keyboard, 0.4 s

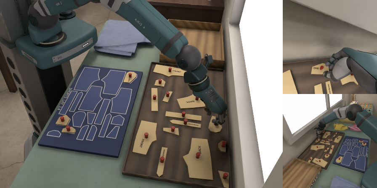R 239 678 637, 11 97 23, 59 12 -79, 16, tips 15 31 124, 23 63 125, 6 62 125. Base. Camera 738, 0 67 74, 100 0 0

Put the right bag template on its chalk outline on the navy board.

> d7 s1
